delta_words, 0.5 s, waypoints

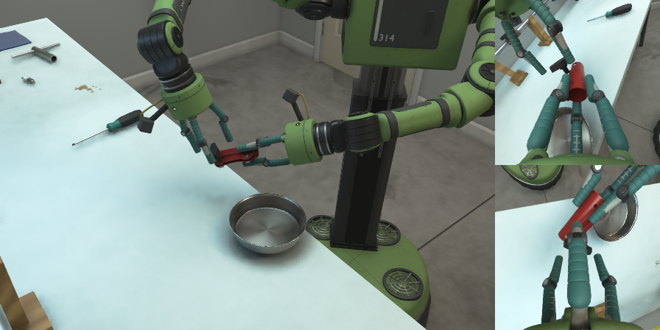R -71 573 813, 36 93 -7, 81 -34 -47, 67. L -1 590 820, -92 34 20, 21 0 98, 27. Camera 712, 0 60 80, 100 0 0

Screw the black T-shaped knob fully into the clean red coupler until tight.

R right 1 away 1 tipnear 26 ccw 69 tipleft 5 L up 1 tipaway 0 close 27
